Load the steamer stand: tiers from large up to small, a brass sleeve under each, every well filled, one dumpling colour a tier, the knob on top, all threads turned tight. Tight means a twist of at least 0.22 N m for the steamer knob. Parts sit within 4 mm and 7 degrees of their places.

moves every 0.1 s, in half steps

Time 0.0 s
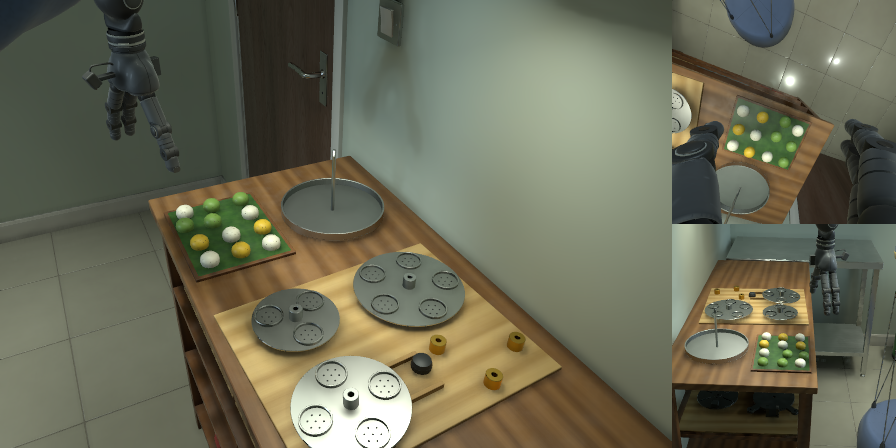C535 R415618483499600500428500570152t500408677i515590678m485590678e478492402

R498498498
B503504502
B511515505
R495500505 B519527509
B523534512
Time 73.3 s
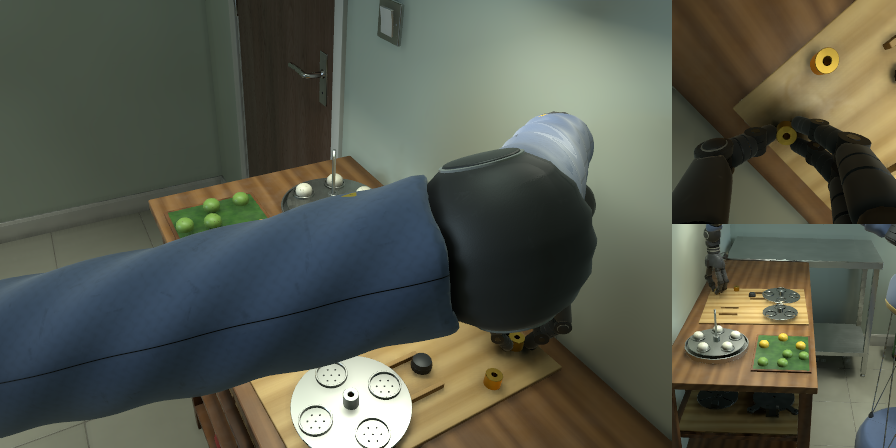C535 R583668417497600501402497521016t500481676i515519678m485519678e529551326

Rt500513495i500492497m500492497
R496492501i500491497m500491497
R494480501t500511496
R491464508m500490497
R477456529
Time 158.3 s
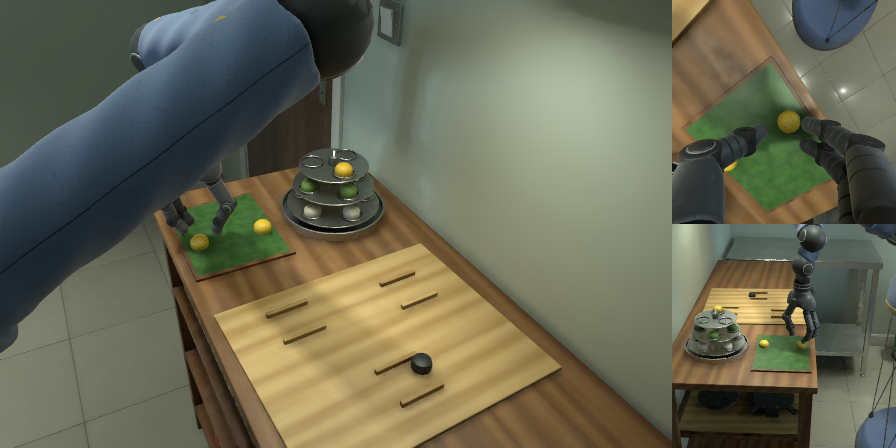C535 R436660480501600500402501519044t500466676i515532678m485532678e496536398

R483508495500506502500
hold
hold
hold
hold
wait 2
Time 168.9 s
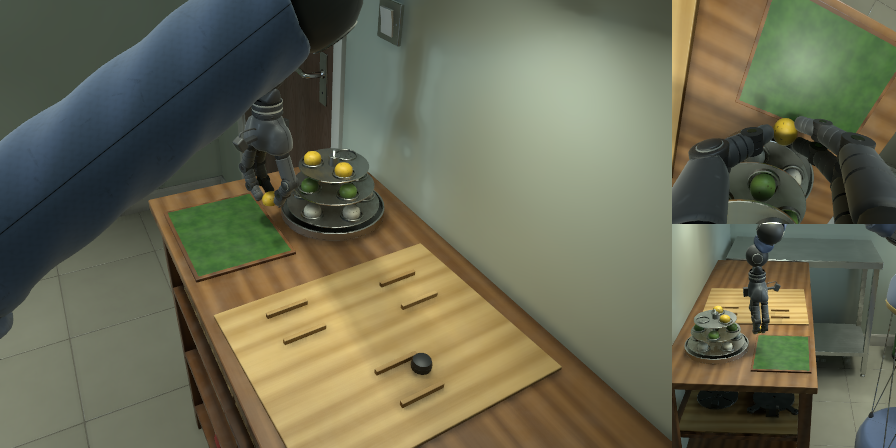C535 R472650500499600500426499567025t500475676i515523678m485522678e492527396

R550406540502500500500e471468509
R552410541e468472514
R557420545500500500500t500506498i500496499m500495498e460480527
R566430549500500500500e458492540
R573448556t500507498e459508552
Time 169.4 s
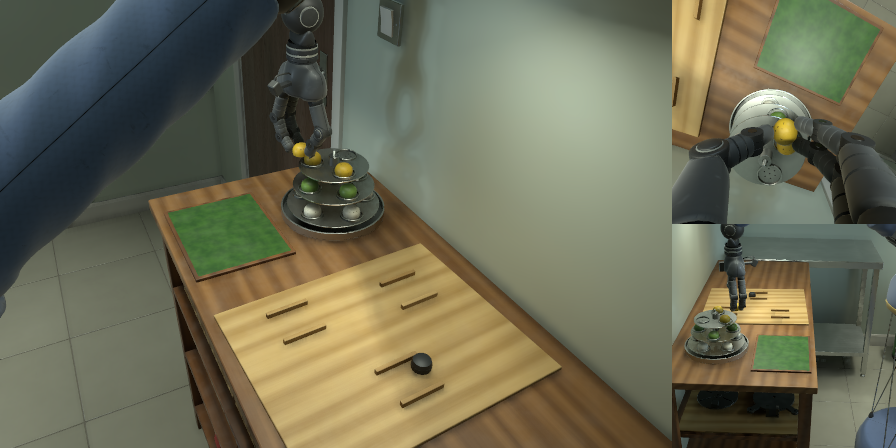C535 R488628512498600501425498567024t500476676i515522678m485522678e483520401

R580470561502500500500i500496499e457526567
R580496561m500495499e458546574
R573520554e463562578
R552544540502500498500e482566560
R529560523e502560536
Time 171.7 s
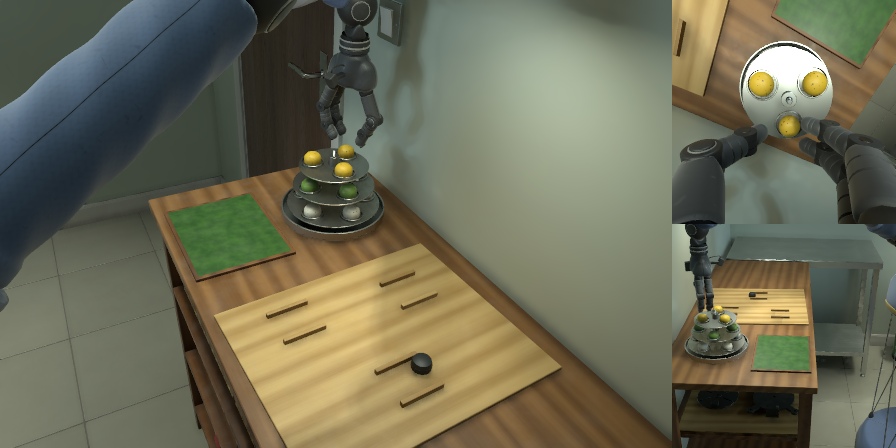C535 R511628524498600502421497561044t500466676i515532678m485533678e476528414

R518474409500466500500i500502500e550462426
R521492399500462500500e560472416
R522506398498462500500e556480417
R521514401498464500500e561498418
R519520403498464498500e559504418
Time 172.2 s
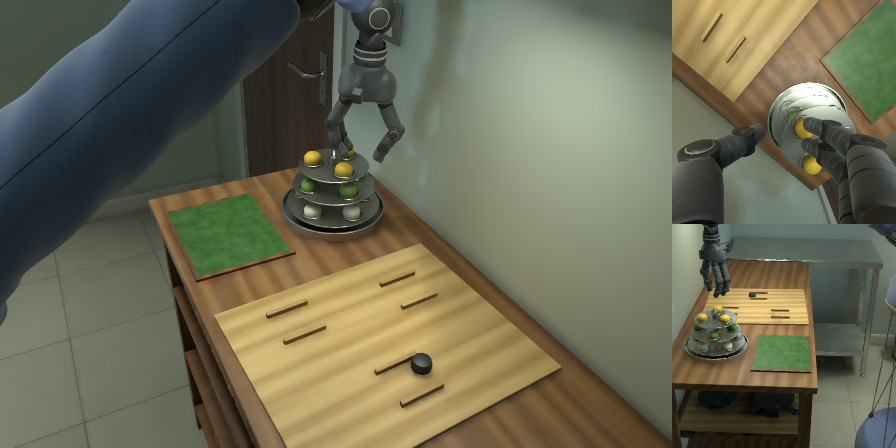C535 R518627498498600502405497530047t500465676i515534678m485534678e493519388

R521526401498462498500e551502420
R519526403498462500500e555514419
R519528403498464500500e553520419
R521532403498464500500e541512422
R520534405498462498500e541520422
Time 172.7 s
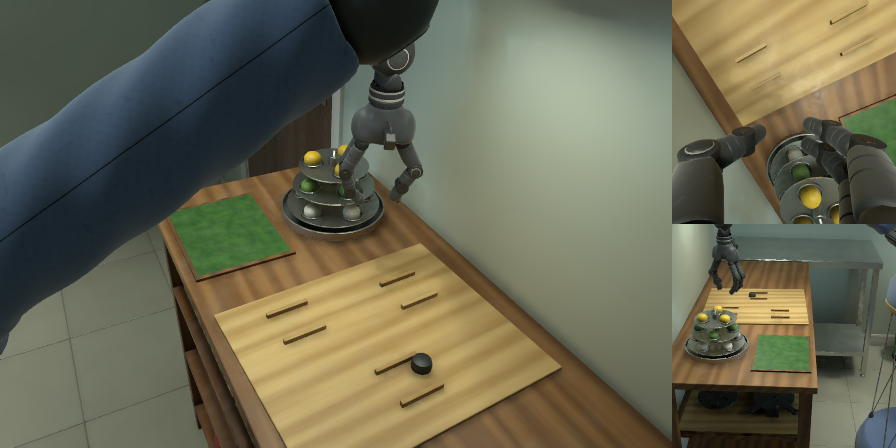C535 R524635471498600501400498495047t500465676i515534678m485534678e507520363

R518532405498462498500e544532419
R520532405498464500500e539526420
R522532405500464500500e530518419
R520532405500462498500e536536416
R519534403498462498500e534542417
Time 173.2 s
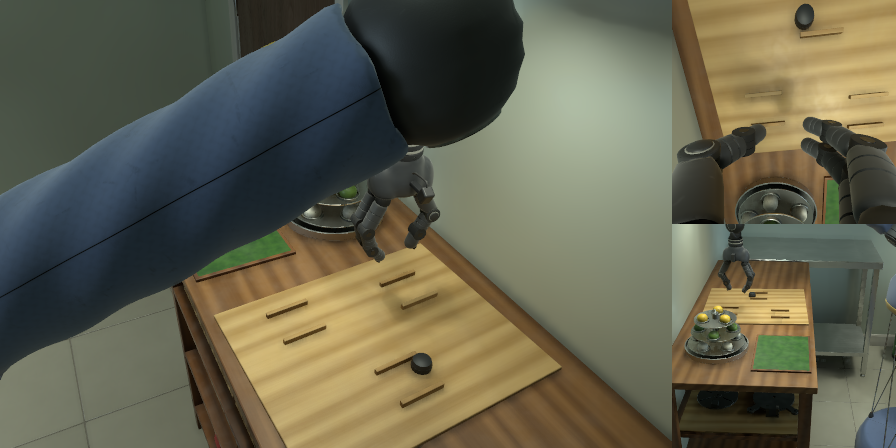C535 R531645445499600501409500460047t500465676i515534678m485534678e517527339

R522534405498464500500e522528421
R520532405498464500500
R519532403498462498500e521536415
R520532405500462498500e523550411
R518532409500466500500e516544418
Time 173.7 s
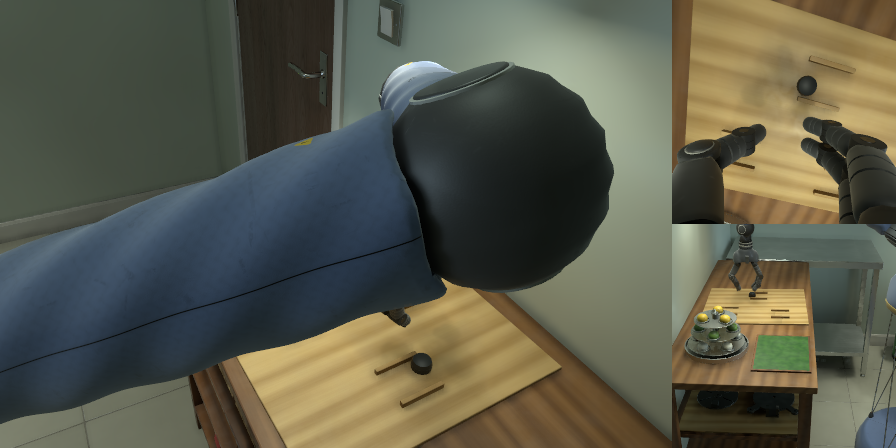C535 R537655418500600501429500430047t500465676i515534678m485534678e523536314

R516528418498470500500
R512518441498476498500
R505510462498484498500
R501504482
hold
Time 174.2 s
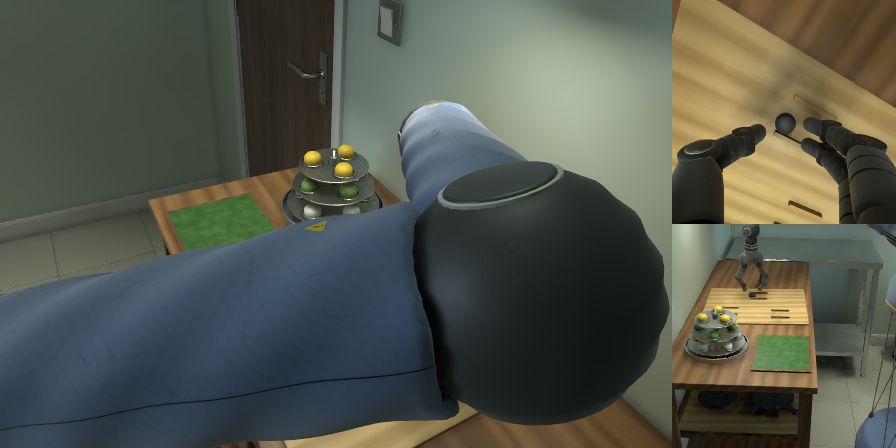C535 R541660404500600500443500418047t500465676i515534678m485534678e524540301

R498496500500500500500
hold
hold
hold
hold
R498506500t500504500i500496500m500495500
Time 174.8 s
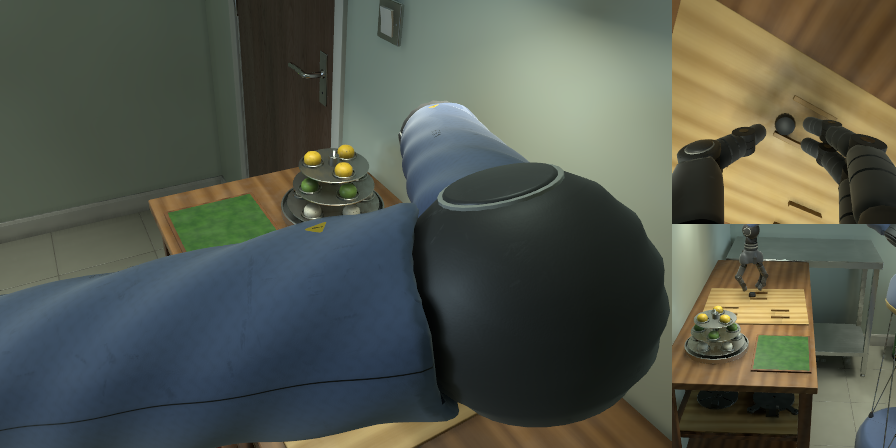C535 R541660404500600500443500418047t500465676i515534678m485534678e524540301

R498516502
R498522502t500504500i500496500m500495500e511530504
R498524502t500504500i500496500m500495500e514540500
R498520500t500504500i500496500m500495500e512534498
R498510500t500504500i500496500m500495500
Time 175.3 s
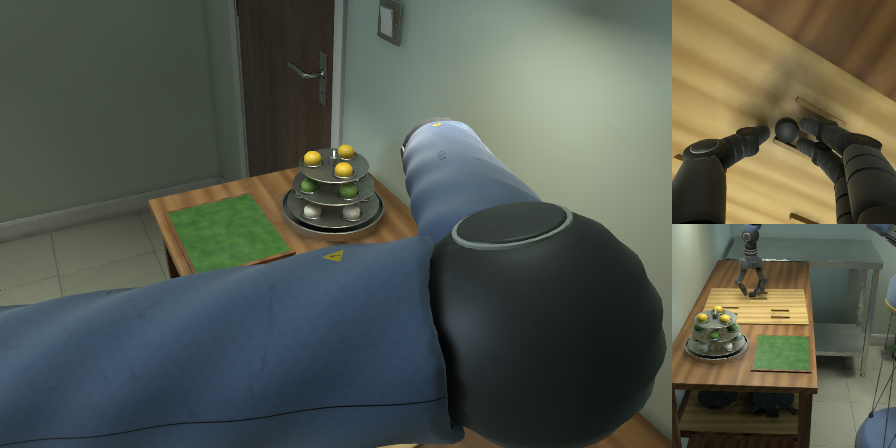C535 R541667404500600500443500418034t500471676i515528678m485527678e526547302

R498504500t500504500i500496500m500495500
Rt500504500i500496500m500495500
Rt500504500i500496500m500495500
Rt500504500i500496500m500495500
Rt500499500i500496500m500500499
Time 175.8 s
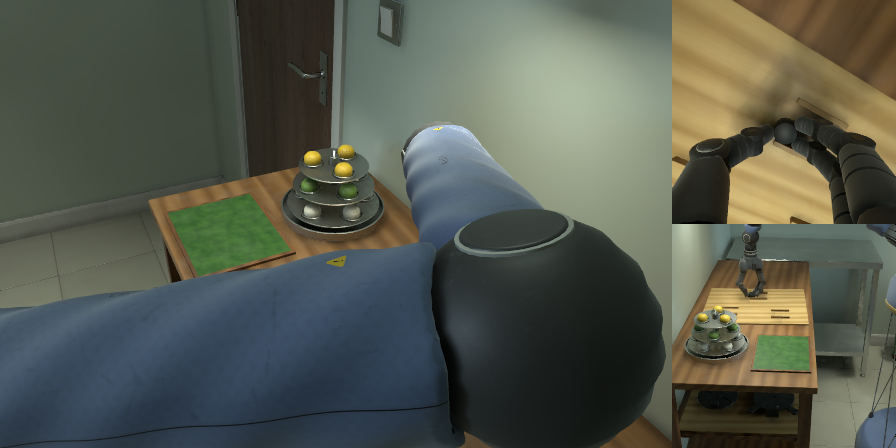C535 R541667404500600500443500418024t500475677i515523678m485521679e527547302

Rt500502499i500499500m500497499
Rt500509497i500495498m500493497
R496494501t500515495i500492497m500489497
R496478503500496500500t500511497i500493498m500492498
R494458509500490500500i500493498m500492498
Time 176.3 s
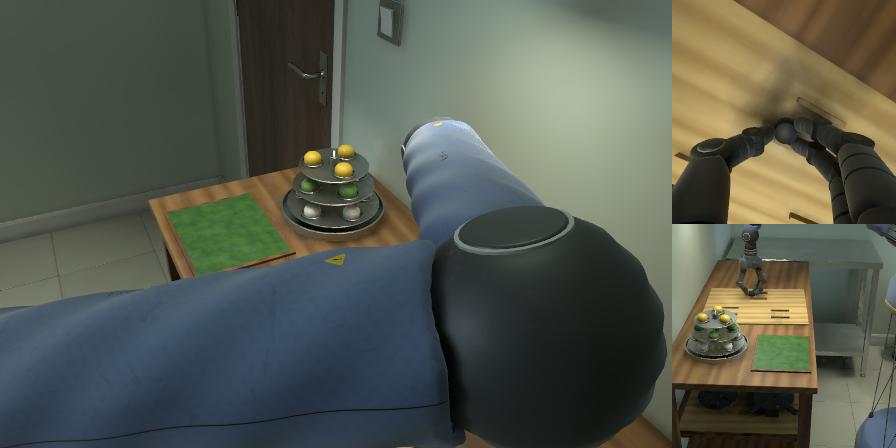C535 R541665405500600500445500416022t500477676i515522678m485520678e526547302

R485444531500478498500
R477442553500468498500m500491497
R472450570498464500500e492462567
R470460581498462500500e492464579
R468468585500462500500e490470581
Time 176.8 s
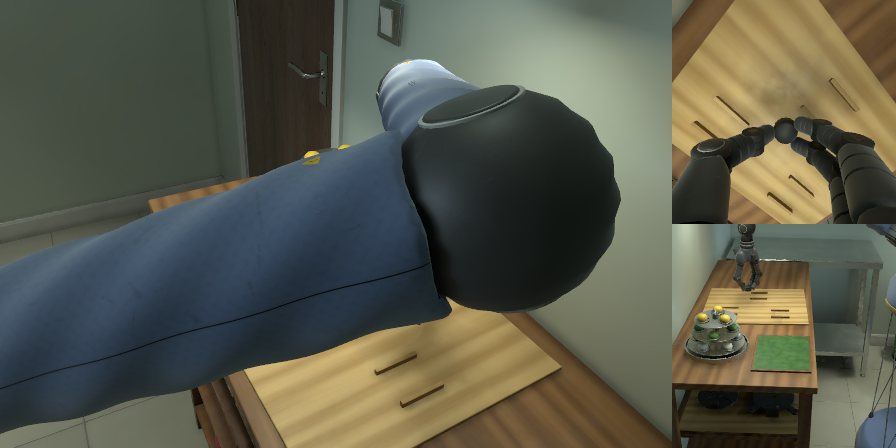C535 R535652422500600500474500403022t500477676i515522678m485520678e524537316

R468472583500462500500e489476577
R470472583500462500500e487478577
R468470585502460500500t500511496i500492497e483478578
R466472585502460500500t500512496i500490497m500490497e482480578
R466472583500462500500t500514495i500489496m500489496e480484581
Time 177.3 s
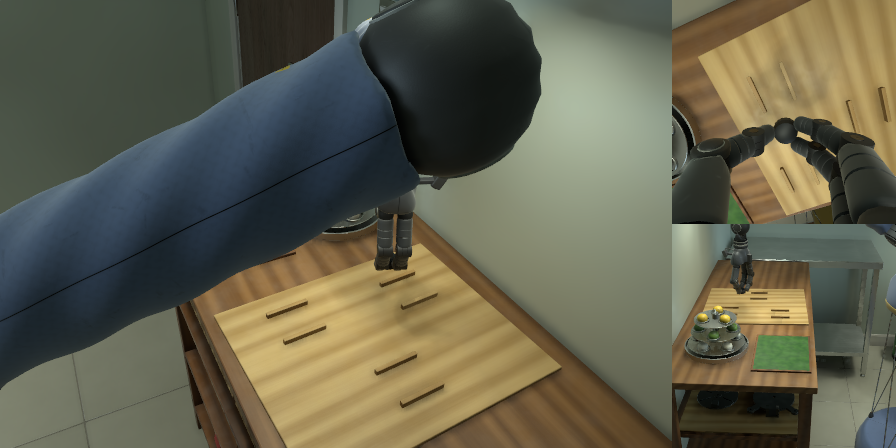C535 R527645445500600500511500401021t500477676i515522678m485520678e519529338

R468472585500462500500m500488496e476482582
R468472585500462500500t500515494i500488496e472482580
R468472583502462500500e469484579
R468472583502462500500
R468472583502462500500
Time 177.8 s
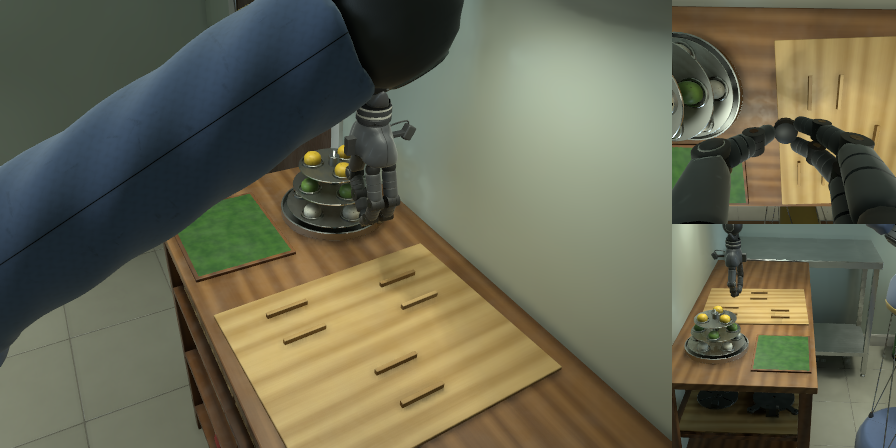C535 R518638469500600500546500411021t500478676i515522678m485520678e509523360

R468472585500462500500
R468472585500462500500
R466472585502462500500
R466470583502462498500
R468470583502462498500
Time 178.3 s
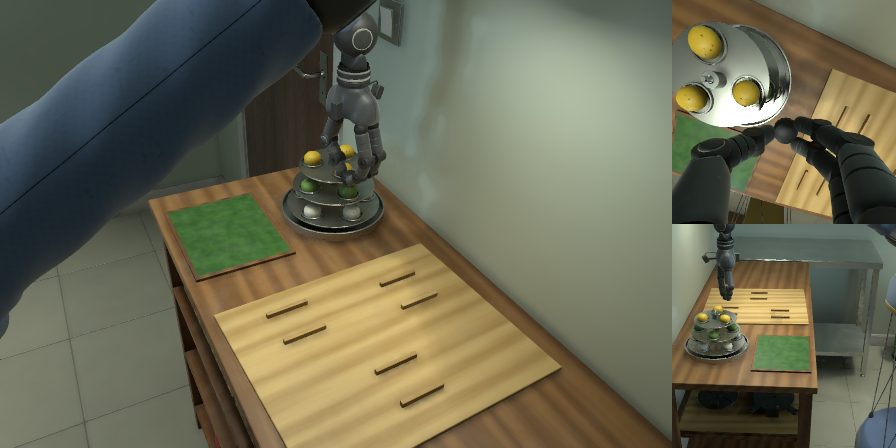C535 R510632492500600500575500434021t500478676i515522678m485520678e497519382

R466472585500462500500
R468474583500462500500
R469474579502464500500
R472476570502468500500
R478488549502476498500
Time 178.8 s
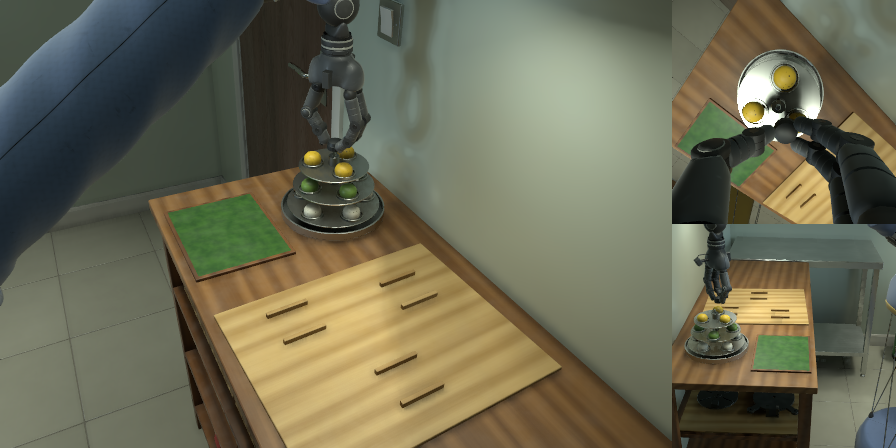C535 R502626513499600500593500462021t500478676i515522678m485520678e480518402

R487498529502486498500
R494502511500494500500
R498500500500498500500
hold
hold
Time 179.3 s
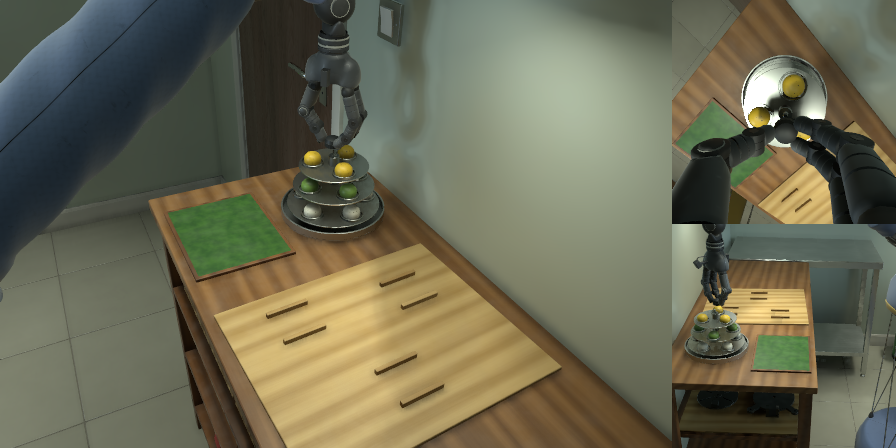C535 R501626515500600500594500467021t500478676i515522678m485520678e477518406

hold
hold
hold
R498498502
R499498506
R499498508
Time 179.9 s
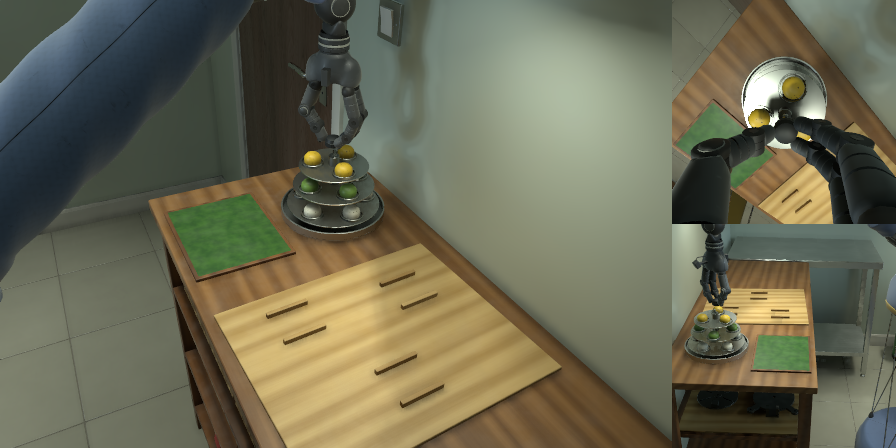C535 R502626516500600500594500467021t500478676i515522678m485520678e477519406

R498500511498500498500
R498500511
R498498511
R501500506
R498504502
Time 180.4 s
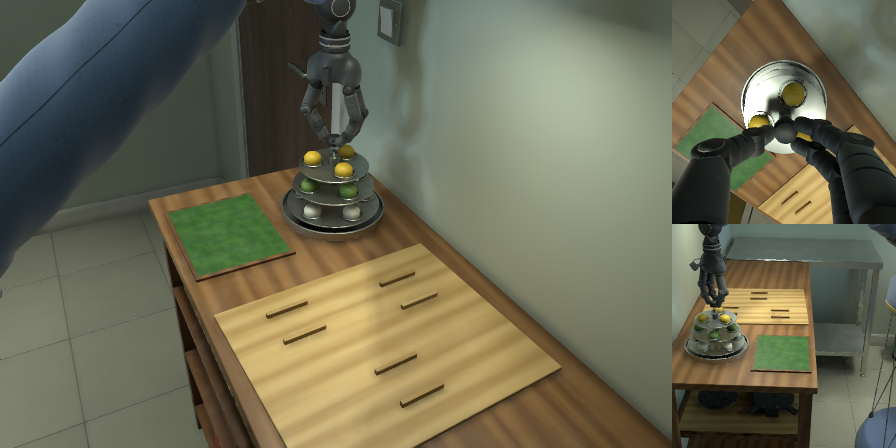C535 R502627519500600499594499467021t500478676i515522678m485520678e474521410

R498508500
R498508500
R496508501
R496508499
R496508499
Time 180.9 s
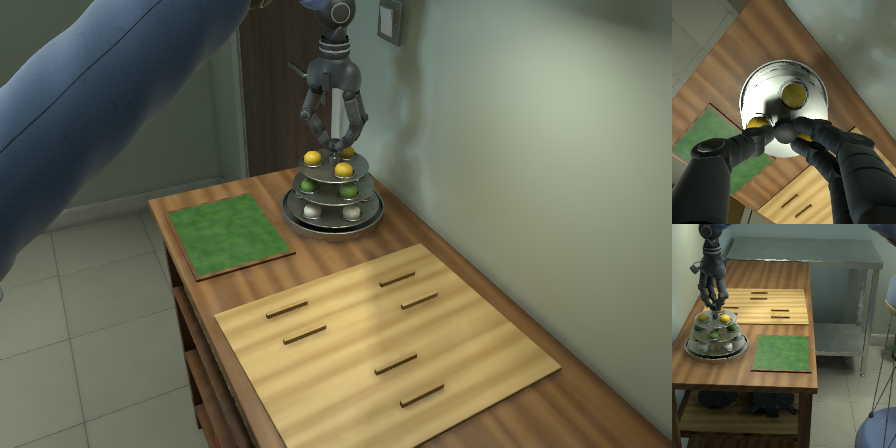C535 R502630519501600499594499467021t500478676i515522678m485520678e475522410

R496496501
hold
R496492499
hold
hold
hold
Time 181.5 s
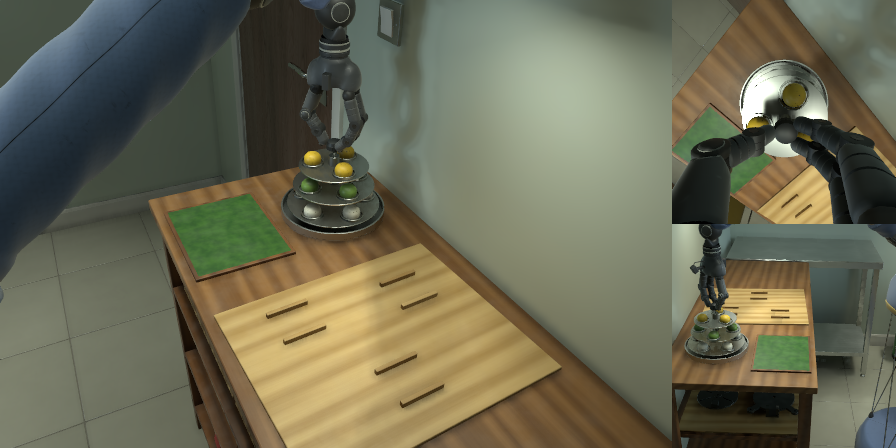C535 R502630519501600499594499467021t500478676i515522678m485520678e475522410

hold
R498500498
R498504498
R496506501
R496504501
R496502499
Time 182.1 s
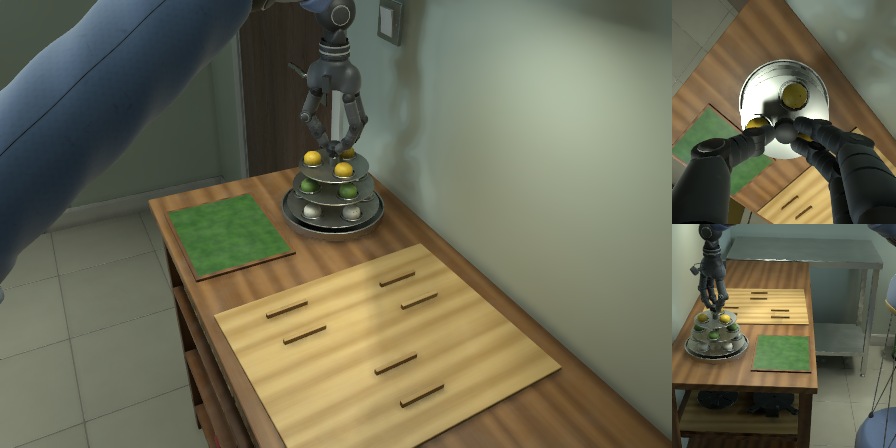C535 R502631519501600499594499467020t500478676i515521678m485520678e475522410

R496502499
hold
hold
R496498501500510500500t500512495i500489496
R496498501500528500500t500511497i500490497m500490497
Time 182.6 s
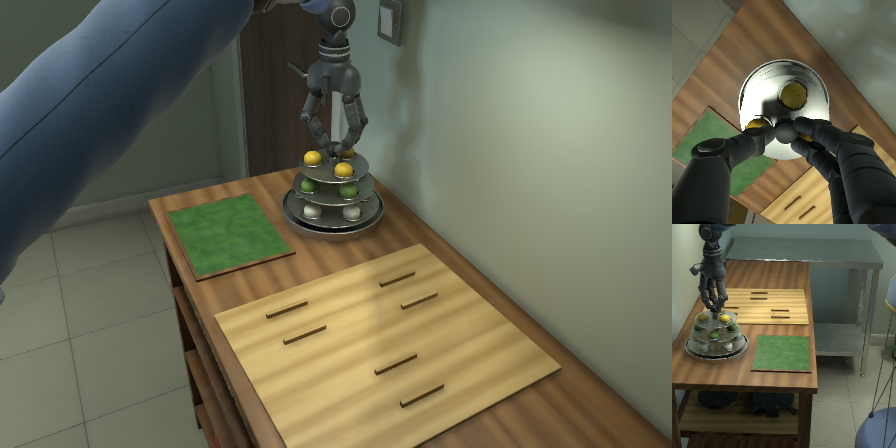C535 R502631519501600499592499461020t500478676i515522678m485520678e476523410

R496500499500558500500t500509497i500491497m500491497
R496500499500584500500t500508497i500492497
R494500499500598500500m500492498
R494500499500600500500t500508498i500493498
R494500499500600500500t500507498m500493498
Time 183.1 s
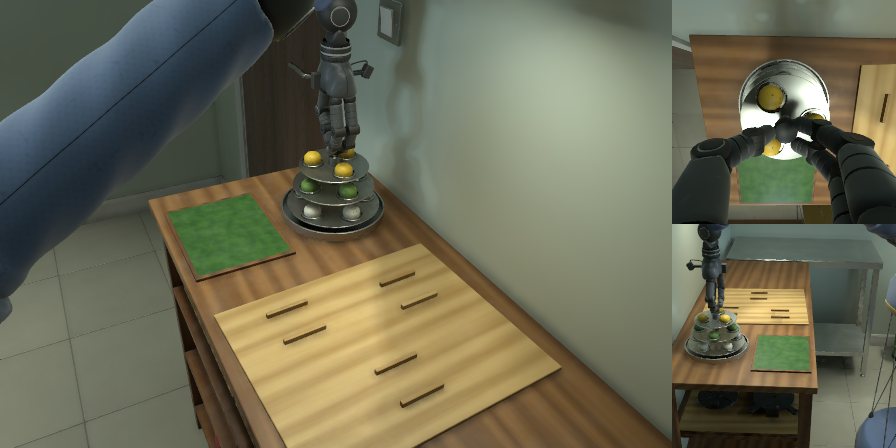C535 R503631519500600499535499406021t500477676i515522677m485520678e481530411

R492500499500600502500
R492500499500602502500i500494498m500494498
R492502499500600500500
R492502499500598500500
R492502499500596500500m500496499e508528509
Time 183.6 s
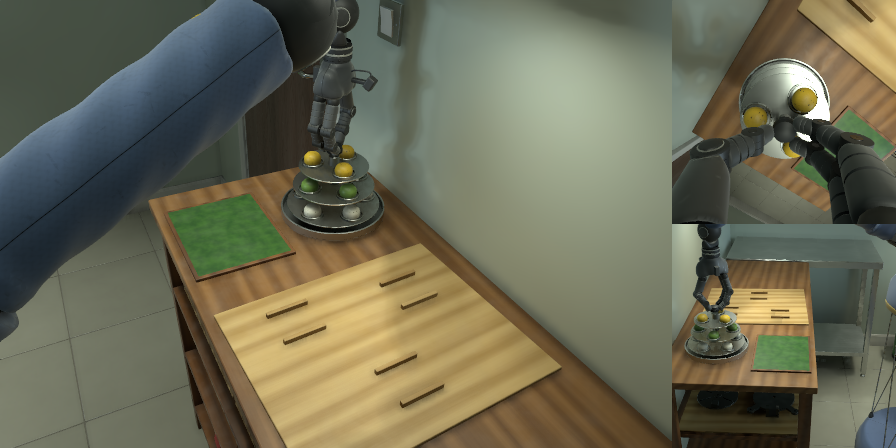C535 R503631519499600500445500417021t500476676i515521677m485518678e486538411

R494500499500596500500i500496499e503518508
R492502501500596502500e501514508
R494502501500596502500e501514506
R494502499500596500500e501514506
R492502499500596500500e501512506
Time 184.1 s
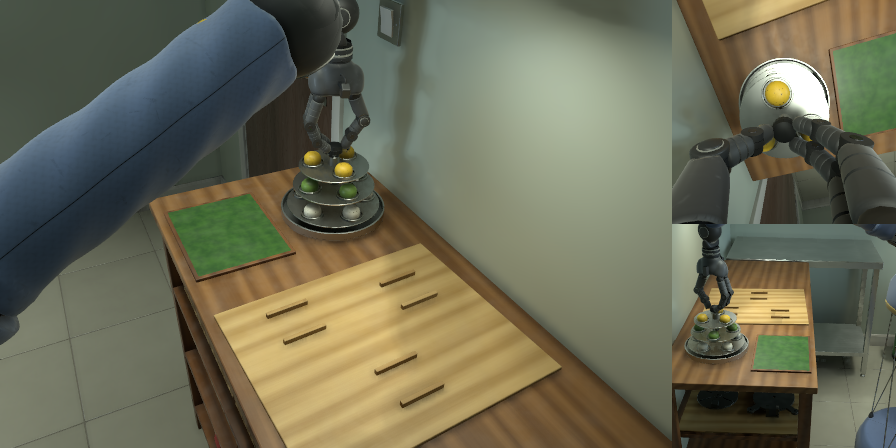C535 R503631520500600501400500492021t500475677i515520677m485518678e488540410

R492502499500596502500e501512506
R492502499500596502500e501512506
R492502499500596500500e501512504
R492502499500596500500e499510506
R492502499502594502500e499508508
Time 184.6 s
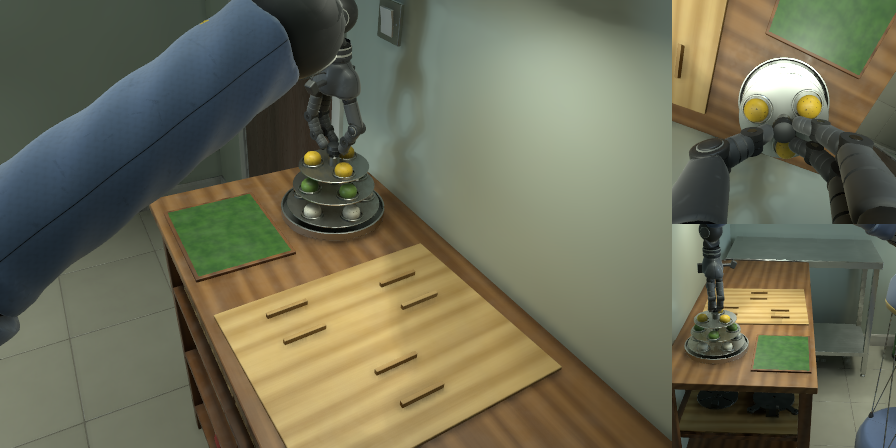C535 R503631519501600502432499573021t500475677i515520677m485517678e489540409

R492502499502594502500e501510506
R492502499500596502500m500499499e497510507
R492502501500596500500e492508512
R492502501500596500500e494508509
R492502501502596500500e497508509
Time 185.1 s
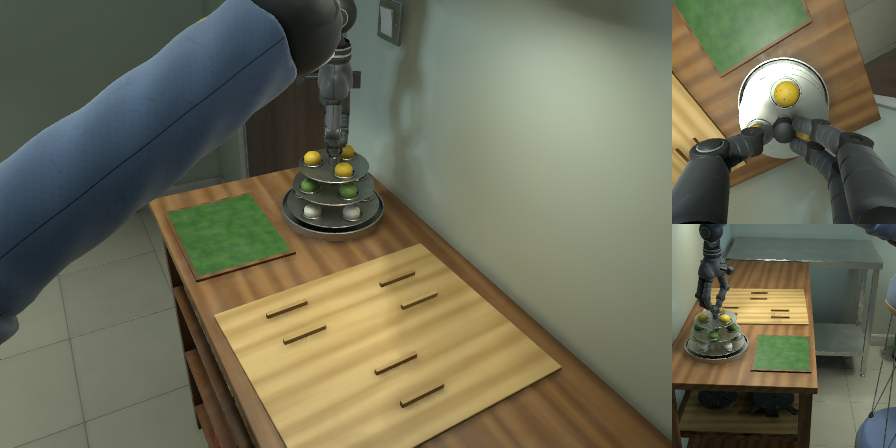C535 R504632519502600501515499599021t500476677i515520677m485519677e488539410

R492502501502596500500e496508509
R492502501502594500500e494506509
R492502501502594500500e494506511
R492502501502588500500e494506511
R494502503502556500500e496508509
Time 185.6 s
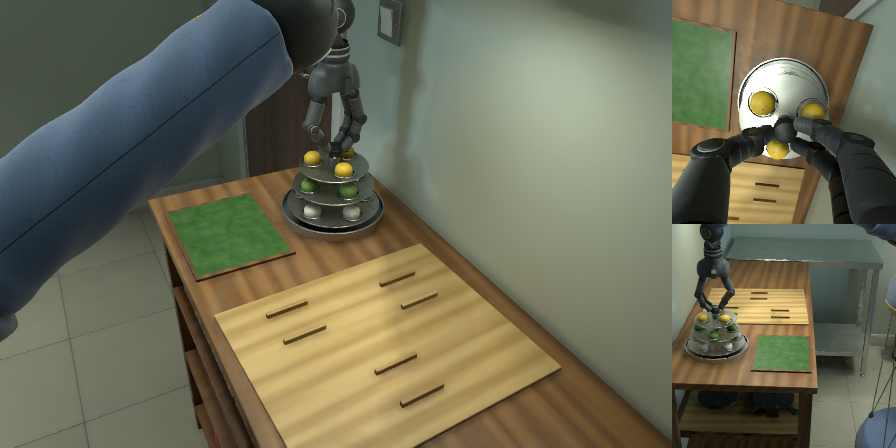C535 R503632519502600500584498555021t500477676i515521677m485520678e487539410

R494502503500520500500m500495500
hold
hold
R496498501
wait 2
R496498501
R496496499
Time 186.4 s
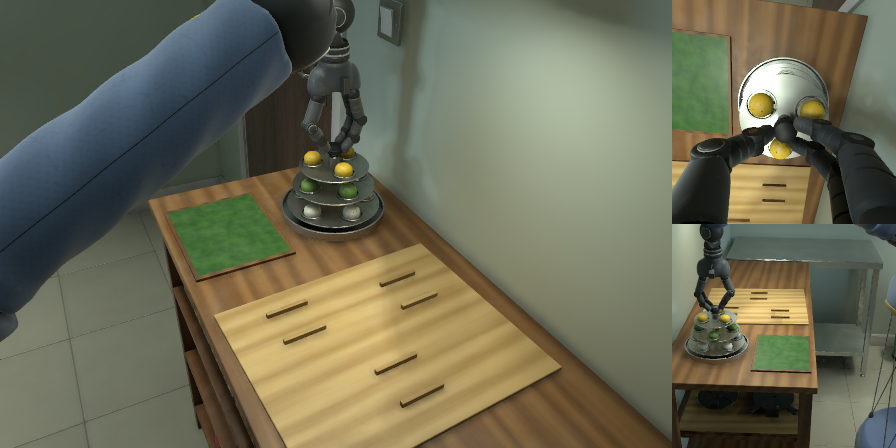C535 R503631519502600499586499552021t500477676i515522677m485519679e486539411

hold
hold
hold
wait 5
R496500501t500504499i500497499m500497499
R496502503500496500500t500501500i500499500m500499500e490500510
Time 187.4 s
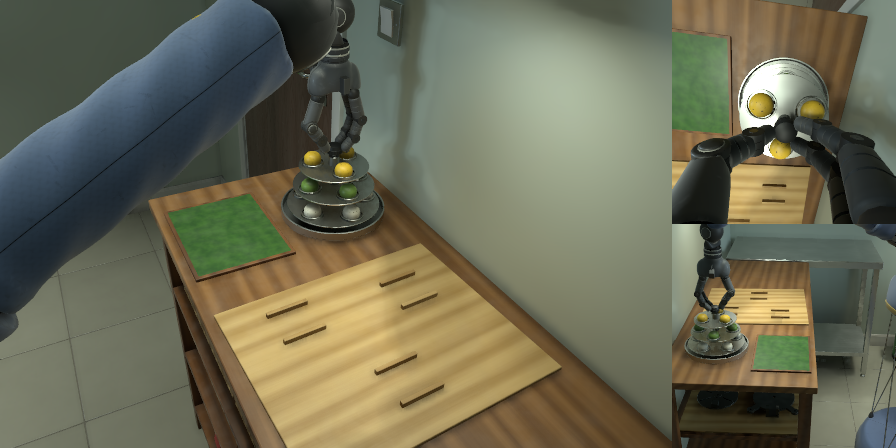C535 R503631519502600499585499552021t500477676i515522678m485520679e487538410

R497502505500486502500t500499500i500501500m500501500e485490507
R496502503500474500500t500498500i500503500m500503500
R496502503500442500500t500497500i500505500m500504500
R499500504500412500500t500495500i500506500m500508500
R498496502500398500500t500495499i500503500m500507499
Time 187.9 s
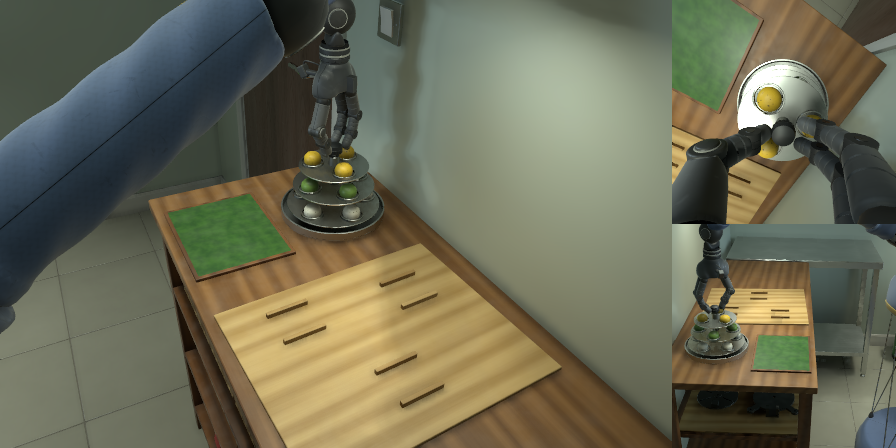C535 R503632520501600500548499588033t500471677i515527678m485526679e484534410

R498494502502396500500m500505499
R498494502502396500500m500501499e484478501
R498494502500398500500t500500501
R496494503500398498500t500501501m500499500
R496494503500396498500e475474507
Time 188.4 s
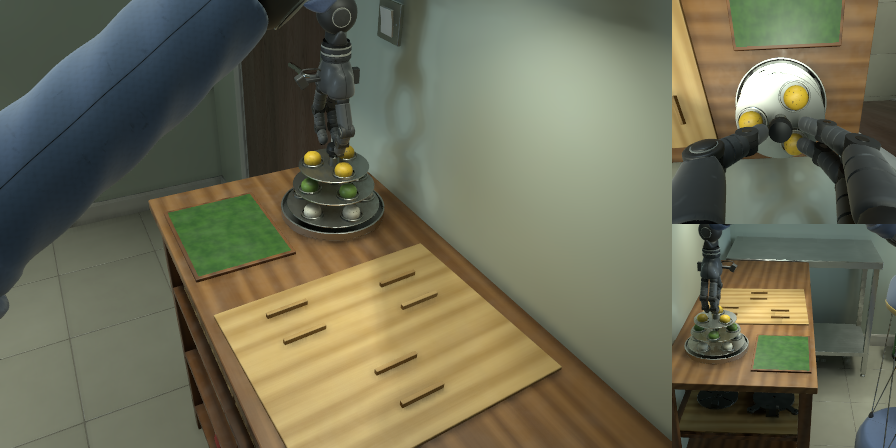C535 R503631520500600502453499588037t500469677i515528678m485528678e480527409

R496494503500396500500t500502500
R494494503500398500500
R494498501502398498500t500502499e469476510
R494498503502398498500
R494496501502400500500t500502499
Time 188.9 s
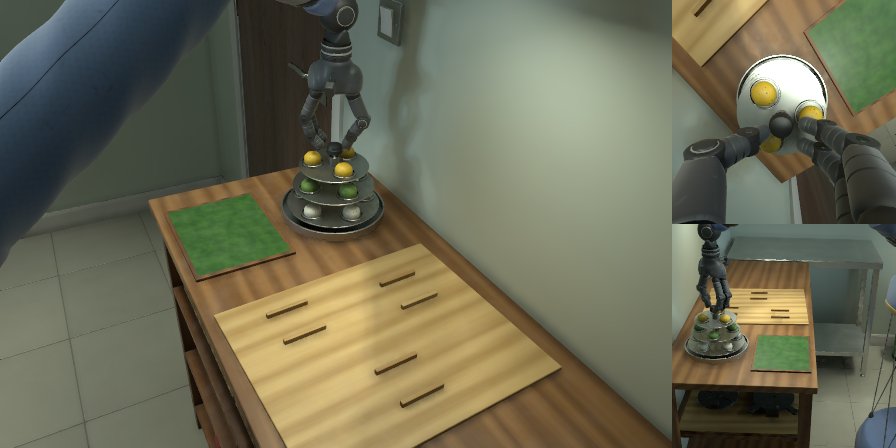C535 R502631521499600502400498510035t500471676i515528678m485528678e471518410

R494496501500404500500t500501500
R496496499500406498500e482496511
R494496501502406498500e496506509
R496496499502408500500e501510508
R495498497500408500500e500512510
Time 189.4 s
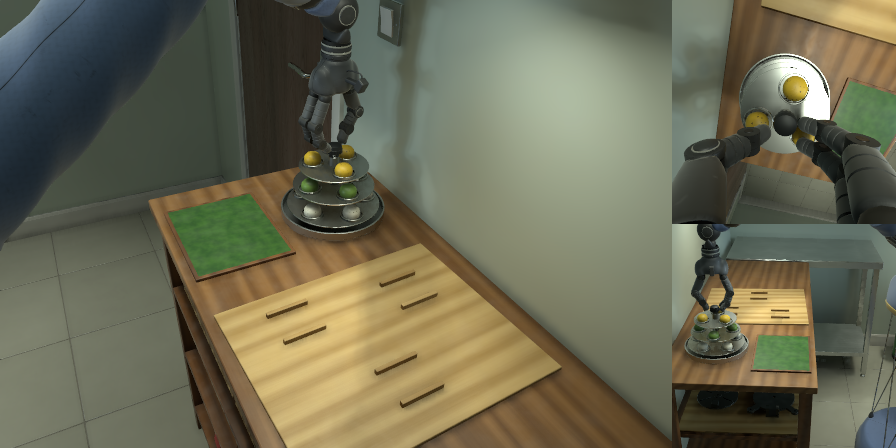C535 R502631521497600501430499428034t500471676i515528678m485528678e467514410

R496498499500406498500e500512512
R496496499500406498500e500510510
R496496499500406498500e498510511
R496498499500406498500i500499500e497510509
R496498499500406498500e499512508
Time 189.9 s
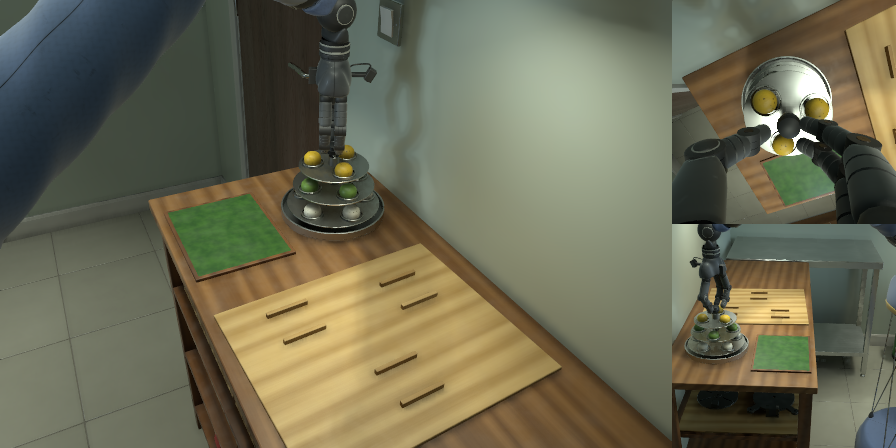C535 R501631520499600500513500401035t500471676i515529678m485528678e467515411

R498498498500406500500e499510506
R498498498500406500500i500497500e499508506
R498496498502406498500e501506506
R498496498502406498500i500497500e503508504
R497498496500406498500e501510506
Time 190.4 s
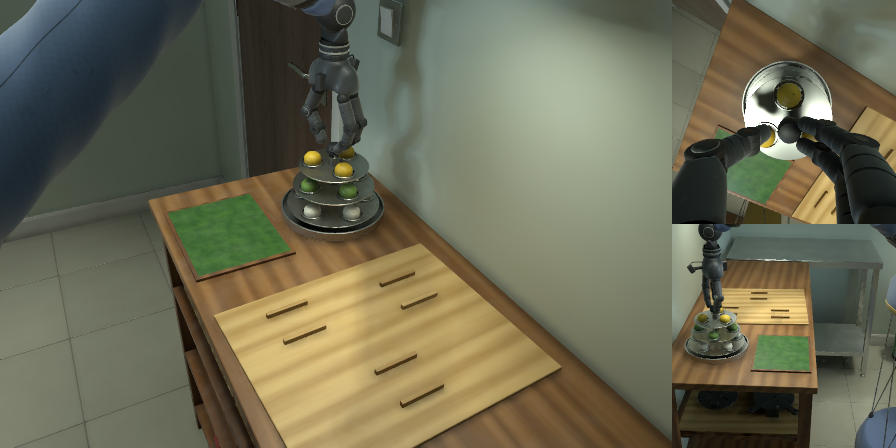C535 R502631520500600500585500448034t500471676i515527678m485528678e467514410

R497500496500406498500e501510508
R498500498500426500500i500501500e503508508
R498498500500462500500
R498498500
hold
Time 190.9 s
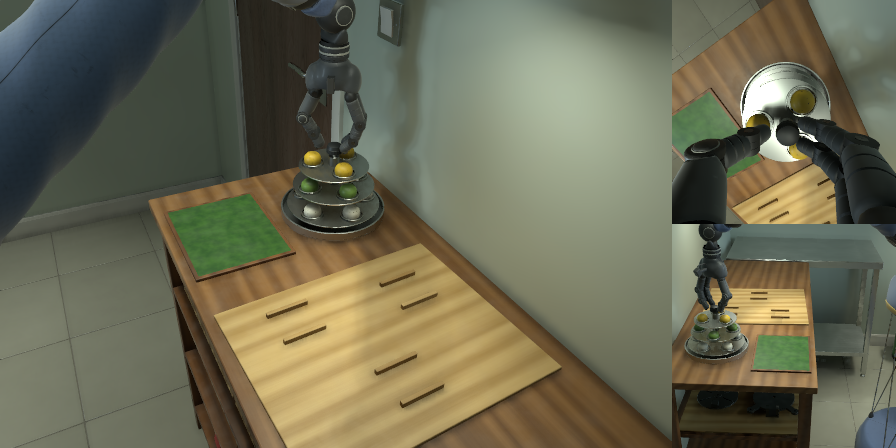C535 R502631520500600500599500489034t500471676i515528678m485528678e466514410

hold
Rt500504500i500494500m500495500e507516507
R496498499500502500500
R498498498500504500500t500504500m500501500
R496498501500504500500t500504501i500494500m500501500
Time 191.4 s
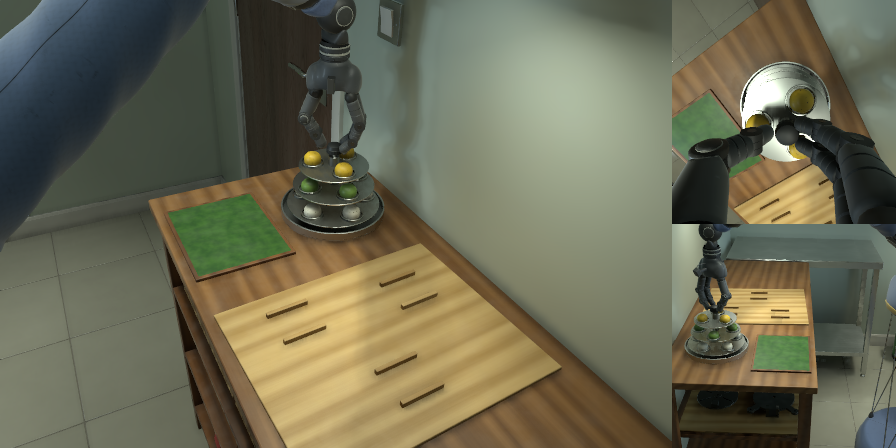C535 R502631520500600500599500487027t500476676i515523679m485527678e468514410

R496498501500508500500t500504501i500494500
R496498501500514500500t500505500i500499499
R496498501500530500500t500506500i500500499
R496498501500548500500t500501500i500497499m500499500
R498498500500572500500t500503499i500494499m500496499
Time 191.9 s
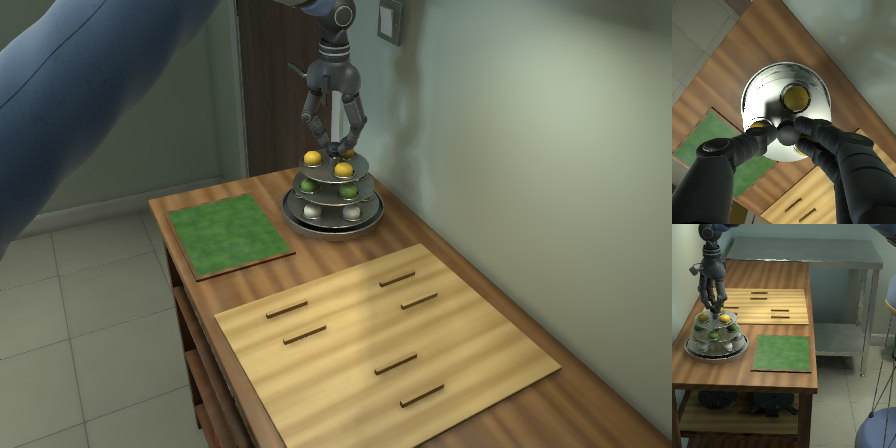C535 R502631520500600500591500458023t500480677i515522679m485528679e470516410

R500498500500594500500t500505497i500491498m500493498
R498500498500602500500t500507497m500492498
R498500498500604500500t500507497i500492497
R495498497500604500500
R495498497500604500500i500493498
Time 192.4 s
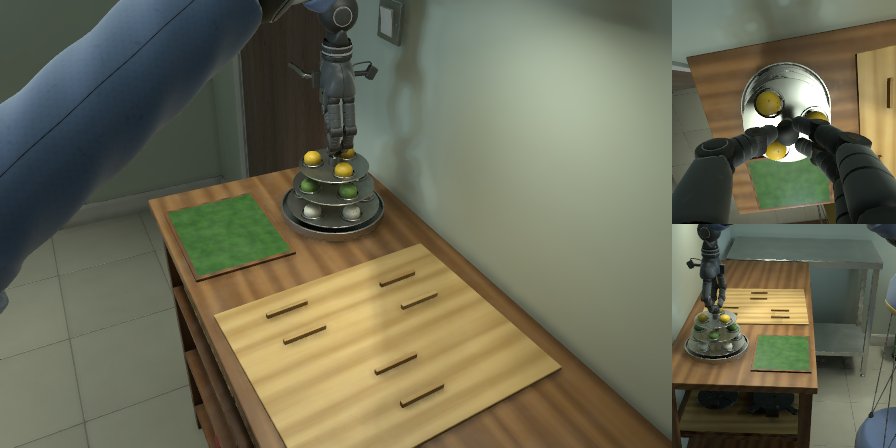C535 R504631520500600500517500402020t500480677i515520678m485525678e478525410

R493498497500604502500
R493500497500606502500t500508497m500496499
R491500497500606500500
R491500497500604500500
R491500497500602502500
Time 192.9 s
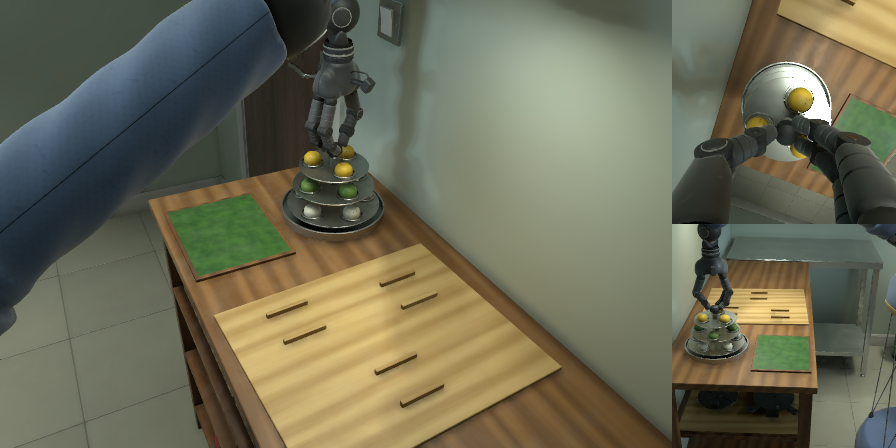C535 R504631519500600500427501432020t500479677i515519678m485525678e485534410

R490500500500600502500
R490500500500596500500
R490500500500594500500e501518508
R490500500500596500500e497510507
R490500502500596500500e495510507
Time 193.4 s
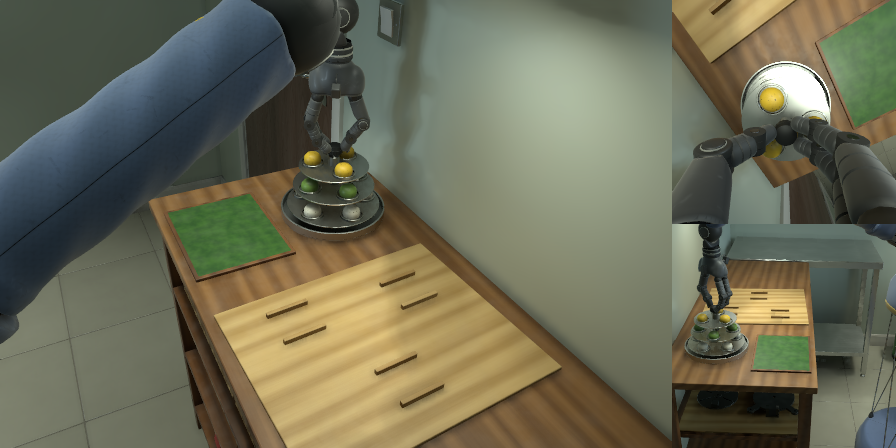C535 R504631518501600500401501517020t500479677i515518678m485524677e487539410

R492500501502594502500e497506509
R492500501502594502500e499506506
R492500501502594500500e501510506
R490500502500594500500e497510509
R491500504500594500500e494508509
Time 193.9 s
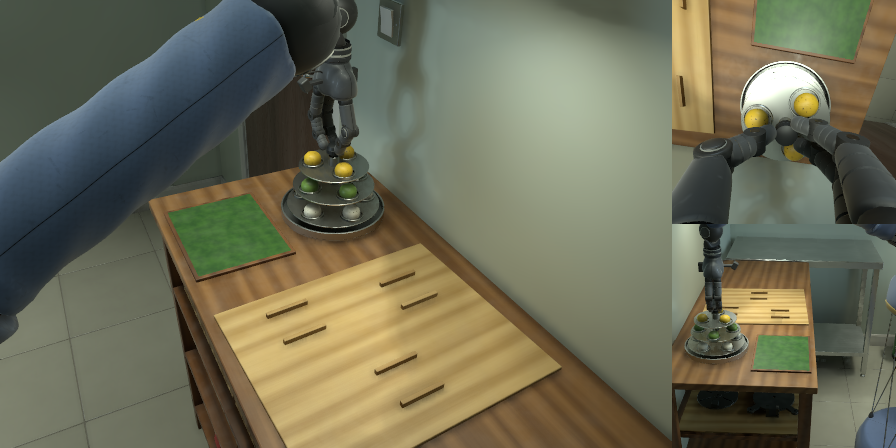C535 R503631518500600500451500587020t500479677i515518678m485524677e488539410

R492500503502594500500e497508507
R492500503502594500500e499508506
R492500503502594500500e497508509
R492500503502594500500e497508509
R492500503502594500500e496508509
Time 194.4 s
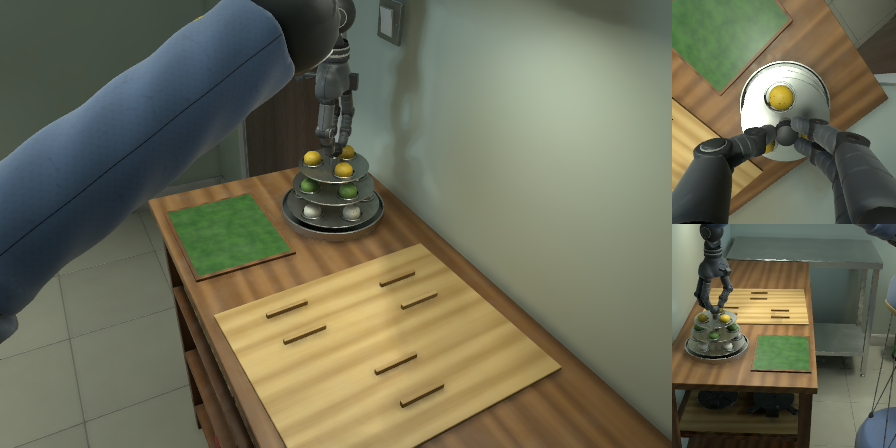C535 R502631519500600500538500593020t500479676i515518678m485525678e487539410

R494500503502596500500e497508509
R494500503500574500500
R496500501500534500500
hold
hold
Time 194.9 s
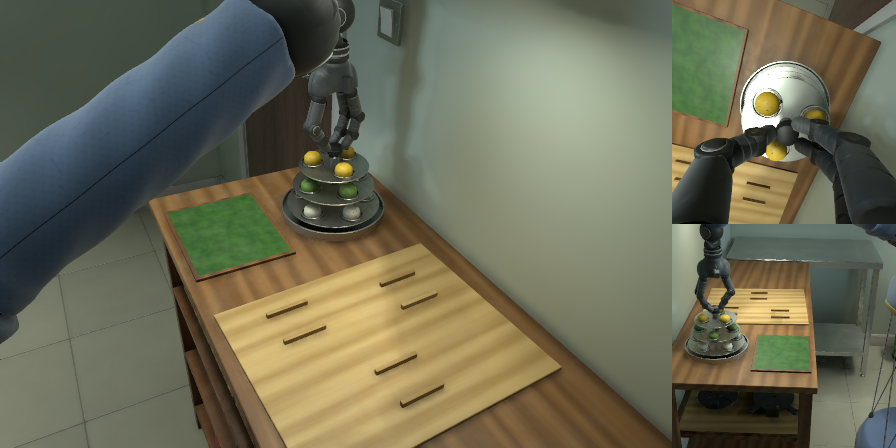C535 R502631519500600500573500569020t500480676i515519678m485525678e488540410

Rt500506498i500496499m500497499e491496506
R496498501500496500500t500502500i500499500m500499500
R496498501500486500500t500499500i500501500m500501500e487488506
R498498498500472500500t500498500i500502500m500502500
R498498498500442500500t500497500i500503500m500504500
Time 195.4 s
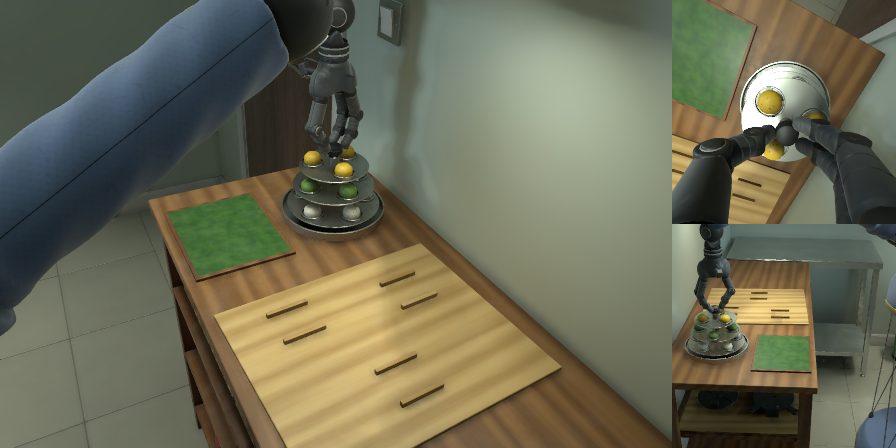C535 R502632519500600500561500580024t500478677i515521679m485527678e486536410

R500498498500414500500t500496500i500504500m500505500
R500496498500404500500t500492500i500507500m500505500
R500494498500402500500t500493499m500502500
R500494498500400498500t500496500i500503500m500498500e477476506
R500494500500400498500m500496500
